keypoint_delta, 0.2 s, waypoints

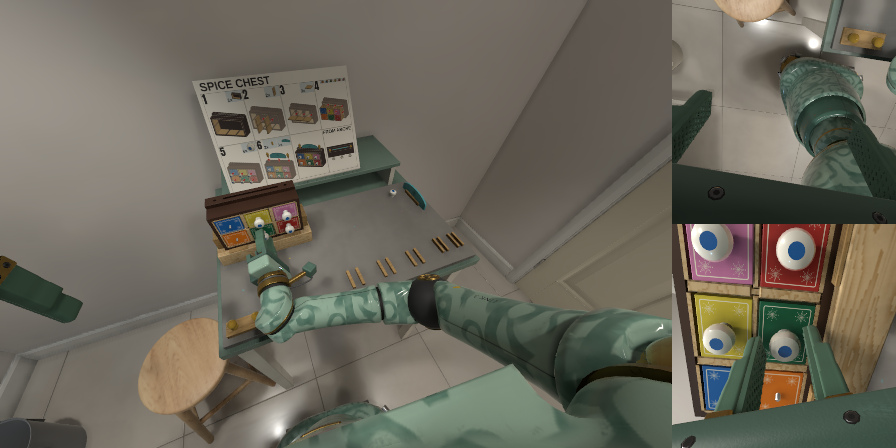R -181 449 352, -35 1 94, 30 95 11, 31. L -327 220 69, 0 100 0, 96 0 27, 110. Base. Head -16 48. Camera 1346, 0 74 67, 100 0 0

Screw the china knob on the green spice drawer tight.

R501500500480513493519487508 L500500500 B500500500 E501500
